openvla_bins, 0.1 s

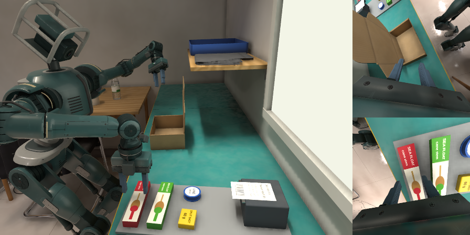R -127 219 759, 3 93 36, 99 1 -12, 55. L -87 -182 1296, 12 97 -23, -70 25 67, 40. Base. Camera 539, -4 -93 -36

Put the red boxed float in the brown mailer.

129 136 128 128 128 128 128 128 128 128 128 128 128 93 128 128 128
